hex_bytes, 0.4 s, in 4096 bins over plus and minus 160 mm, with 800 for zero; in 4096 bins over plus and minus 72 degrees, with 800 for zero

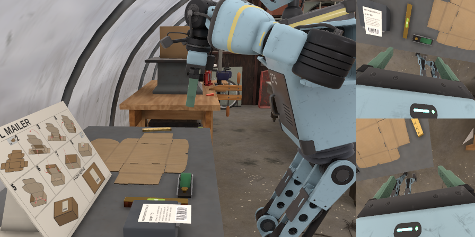R 92 129 1542, -15 98 -8, 7 9 99, 110. L 35 134 809, -13 99 11, 7 -10 99, 110. Base. Camera 446, 0 24 97, 100 0 0

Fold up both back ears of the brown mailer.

800800800800800800000800800800800800800000DA969C7AF
